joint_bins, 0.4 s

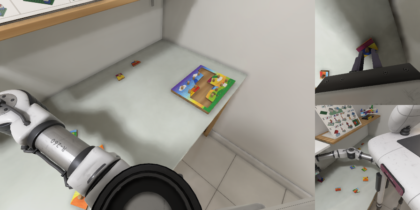R joints -42 98 -95 48 99 -92 -19, 516 624 45, 0 0 -100, 94 33 0, 23. Torso joints 481. Base. Camera 245 -14 507, 62 -11 -77, -18 -98 0

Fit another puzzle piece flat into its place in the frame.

129 122 127 131 124 133 129 0 128 128 128 128
